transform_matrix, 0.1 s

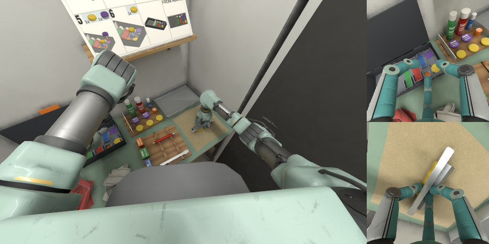R 553 -171 836, 0 1 -100, 88 48 0, 15, tips 0 -23 147, 10 7 144, -7 8 145. L 430 369 1014, 74 21 -65, 42 -89 20, 39, tips 0 28 147, 24 -14 146, -24 -14 146. Base. Head -5 55. Camera 99 -7 1532, 57 -5 -82, -9 -100 0
right matrix: -0.476 0.879 0.001 0.553 0.879 0.476 0.005 -0.171 0.004 0.003 -1.000 0.836; gripper: 0.015; thumb: 0.000 -0.023 0.147; index: 0.010 0.007 0.144; middle: -0.007 0.008 0.145
left matrix: 0.533 0.420 0.735 0.430 0.415 -0.886 0.205 0.369 0.738 0.196 -0.646 1.014; gripper: 0.039; thumb: 0.000 0.028 0.147; index: 0.024 -0.014 0.146; middle: -0.024 -0.014 0.146
base: 0.000 0.000 0.000
head: -0.087 0.959

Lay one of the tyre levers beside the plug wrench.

right matrix: -0.476 0.879 0.001 0.553 0.879 0.476 0.005 -0.171 0.004 0.003 -1.000 0.837; gripper: 0.018; thumb: 0.000 -0.025 0.147; index: 0.013 0.008 0.144; middle: -0.010 0.009 0.145
left matrix: 0.532 0.419 0.736 0.431 0.416 -0.886 0.205 0.369 0.738 0.197 -0.646 1.014
